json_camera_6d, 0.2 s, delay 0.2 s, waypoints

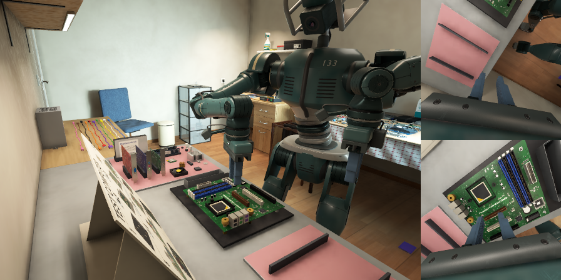R 72 110 712, -1 95 30, -22 -30 93, 32. L 329 80 563, 0 95 31, 65 -23 72, 26. Base. Camera 443, 1 -95 -31
{"right": {"position": [0.072, 0.110, 0.712], "rotation": [-0.975, 0.056, -0.215, -0.222, -0.298, 0.928], "gripper": 0.032}, "left": {"position": [0.329, 0.080, 0.563], "rotation": [-0.758, -0.204, 0.620, 0.653, -0.232, 0.721], "gripper": 0.026}, "base": [0.000, 0.000, 0.000]}

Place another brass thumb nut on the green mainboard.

{"right": {"position": [0.016, 0.090, 0.798], "rotation": [-0.911, 0.124, -0.392, -0.411, -0.283, 0.866], "gripper": 0.032}, "left": {"position": [0.330, 0.080, 0.563], "rotation": [-0.758, -0.203, 0.620, 0.652, -0.232, 0.721], "gripper": 0.026}, "base": [-0.001, 0.000, 0.000]}
